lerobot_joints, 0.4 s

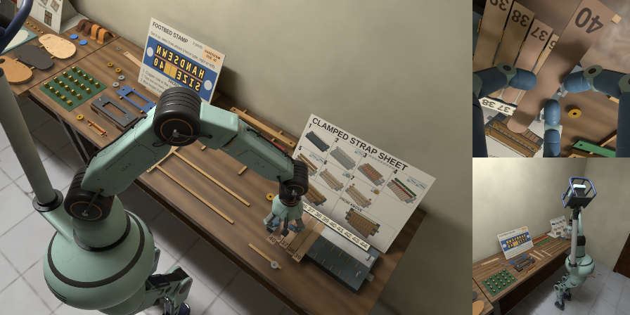R joints 51 34 94 9 48 -145, 325 -411 919, 0 1 -100, 2 100 1, 29, tips 0 -25 133, 18 12 132, -18 11 132. Torso joints 268. Base. Camera -191 -637 1954, 48 39 -79, 63 -77 0
{"j1.pos": 50.6, "j2.pos": 33.8, "j3.pos": 94.1, "j4.pos": 9.2, "j5.pos": 47.7, "j6.pos": -145.2, "grip.pos": 21, "thumb_x.pos": 0.0, "thumb_y.pos": -24.9, "thumb_z.pos": 132.8, "index_x.pos": 18.5, "index_y.pos": 11.6, "index_z.pos": 131.9, "middle_x.pos": -18.1, "middle_y.pos": 11.4, "middle_z.pos": 131.8, "t1.pos": 268.3, "forward.pos": 0.0, "left.pos": 0.0, "turn_left.pos": 0.0}

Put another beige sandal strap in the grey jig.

{"j1.pos": 54.6, "j2.pos": 47.9, "j3.pos": 68.9, "j4.pos": 8.4, "j5.pos": 58.7, "j6.pos": -148.5, "grip.pos": 10, "thumb_x.pos": 0.0, "thumb_y.pos": -21.7, "thumb_z.pos": 130.6, "index_x.pos": 17.2, "index_y.pos": 10.2, "index_z.pos": 130.8, "middle_x.pos": -16.9, "middle_y.pos": 10.3, "middle_z.pos": 131.1, "t1.pos": 268.3, "forward.pos": 0.0, "left.pos": -0.1, "turn_left.pos": 0.0}
